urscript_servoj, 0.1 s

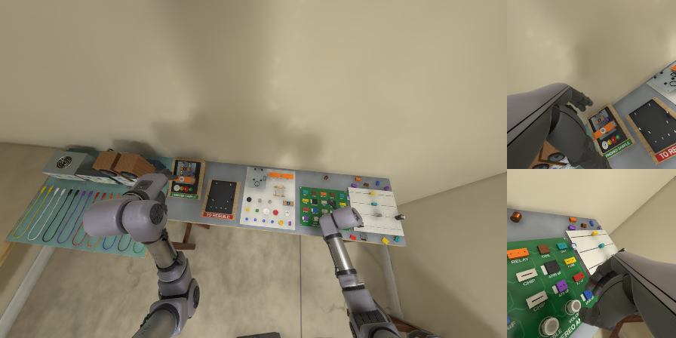R joints -14 14 95 -20 -79 80, 317 -445 83, -11 4 -99, 26 -96 -7, 28, tips 15 25 124, 22 68 126, 5 68 125, -11 40 66, -27 38 59. L joints 8 -1 139 2 -106 -9, 427 265 373, 7 6 -100, -99 15 -6, 96, tips 15 12 123, 26 -105 124, 5 -106 125, -16 -106 122, -40 -102 103. Torso joints 738. Base. Head -6 64. Camera 221 -6 930, 43 -4 -90, -10 -100 0
servoj([-0.2400, 0.2394, 1.6550, -0.3538, -1.3803, 1.4015]) # right
rq_move(181) # right
set_thumb([0.015, 0.025, 0.124]) # right
set_index([0.022, 0.068, 0.126]) # right
set_middle([0.005, 0.068, 0.125]) # right
set_ring([-0.011, 0.040, 0.066]) # right
set_little([-0.027, 0.038, 0.059]) # right
servoj([0.1362, -0.0143, 2.4226, 0.0336, -1.8555, -0.1577]) # left
rq_move(0) # left
set_thumb([0.015, 0.012, 0.123]) # left
set_index([0.026, -0.105, 0.124]) # left
set_middle([0.005, -0.106, 0.125]) # left
set_ring([-0.016, -0.106, 0.122]) # left
set_little([-0.040, -0.102, 0.103]) # left
set_torso([0.738])
set_base([0.000, 0.000, 0.0000])
set_head([-0.0994, 1.1221])

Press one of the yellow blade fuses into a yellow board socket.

servoj([-0.2389, 0.2398, 1.6558, -0.3517, -1.3795, 1.4016]) # right
rq_move(180) # right
set_index([0.023, 0.068, 0.126]) # right
set_middle([0.005, 0.068, 0.126]) # right
servoj([0.1391, -0.0152, 2.4204, 0.0312, -1.8561, -0.1600]) # left
set_base([-0.040, -0.048, 0.0684])
